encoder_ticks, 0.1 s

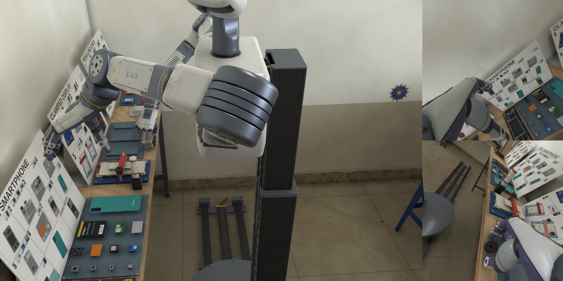R joints 68 89 -111 113 118 -31 -79, 329 -349 14, 0 0 -100, 31 95 0, 37, tips 15 20 124, 24 73 125, 6 73 125, -10 40 66, -22 39 59. L joints 8 125 19 138 101 -59 59, 390 260 400, 0 0 -100, -100 0 0, 96, tips 15 12 123, 21 -106 124, 4 -106 125, -13 -107 122, -28 -104 102. Torso joints 754. Base. Camera 104 1003 902, -1 -84 -55, -100 2 -2
2825,3059,784,3333,3395,1693,1153,37,15,20,124,24,73,125,6,73,125,-10,40,66,-22,39,59,2140,3466,2263,3615,3201,1380,2719,96,15,12,123,21,-106,124,4,-106,125,-13,-107,122,-28,-104,102,754,0,0,2048

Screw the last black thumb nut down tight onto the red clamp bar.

2825,3060,784,3334,3395,1693,1153,20,15,31,124,24,62,125,6,62,125,-10,40,66,-22,39,60,2140,3466,2263,3615,3201,1380,2719,96,15,12,123,21,-106,124,4,-106,125,-13,-107,122,-28,-104,102,754,0,0,2048
